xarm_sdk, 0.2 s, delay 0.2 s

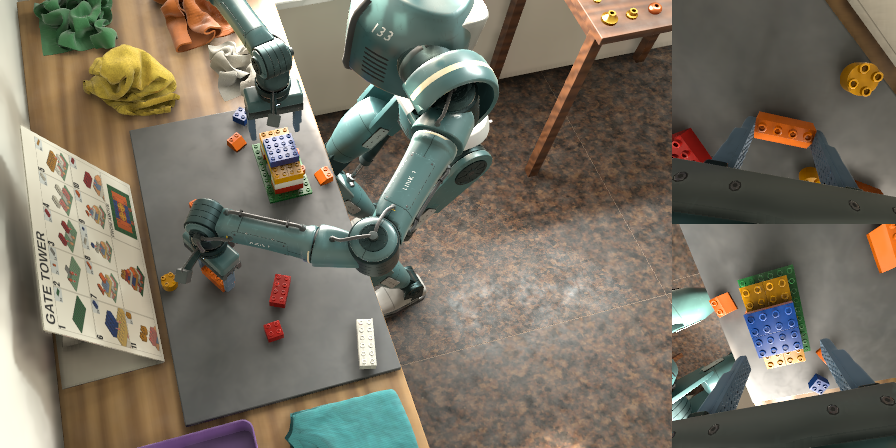R 326 23 138, 0 0 -100, 99 -10 0, 82. L 535 253 43, 0 0 -100, 42 -91 -1, 63. Base. Camera 626 933 1373, -23 -45 -86, -92 38 5
right.set_servo_cartesian([325.6, 23.2, 138.1, 179.9, -0.3, 84.0])
right.set_gripper_position(631)
left.set_servo_cartesian([534.9, 252.8, 42.9, -179.7, 0.0, 24.9])
left.set_gripper_position(484)
base.move(0.0, 0.0, 0.0)

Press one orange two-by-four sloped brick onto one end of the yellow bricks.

right.set_servo_cartesian([382.4, -20.4, 156.1, 179.8, -0.4, 69.6])
left.set_servo_cartesian([480.7, 210.1, 80.9, -180.0, 0.2, -6.2])
left.set_gripper_position(407)
base.move(-0.2, -0.1, 0.0)
